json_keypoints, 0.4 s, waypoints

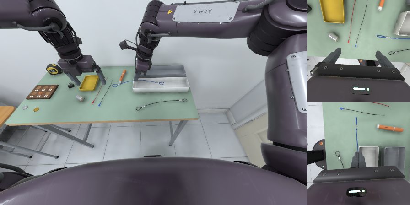R 538 76 919, -2 37 -93, 100 7 0, 1. L 485 281 947, 0 0 -100, 0 -100 0, 110. Camera 127 -1 1290, 56 -2 -83, -3 -100 0
{"right": {"points": [540.3, 31.9, 1030.8, 527.3, 75.6, 919.4, 547.8, 77.1, 919.5]}, "left": {"points": [485.5, 280.7, 1067.4, 485.2, 215.6, 947.4, 485.3, 345.6, 947.3]}}

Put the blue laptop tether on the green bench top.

{"right": {"points": [507.8, 55.5, 977.7, 493.7, 98.9, 866.2, 513.7, 100.9, 866.3]}, "left": {"points": [485.5, 280.7, 1067.0, 485.4, 215.7, 947.0, 485.4, 345.7, 947.0]}}
